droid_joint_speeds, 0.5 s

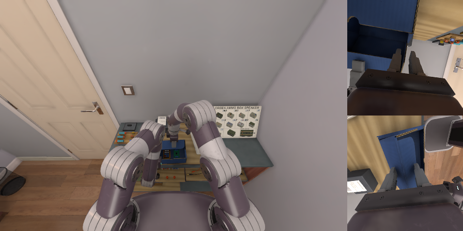R joints -25 50 -6 100 0 36 -68, 463 1 179, 0 0 -100, -100 -5 0, 47. L joints -22 45 46 119 18 -93 10, 415 121 135, 90 -3 -43, 3 100 0, 24. Torso joints 805. Base. Camera 24 0 864, 72 0 -70, 0 -100 0

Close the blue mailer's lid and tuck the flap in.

[-0.01, -0.02, 0.01, 0.04, -0.04, -0.06, 0.04, 0.51, 1.04, -0.25, -0.12, 0.34, -1.22, 0.39, -0.69, 0.74, 0.000, 0.000, 0.000, 0.000]
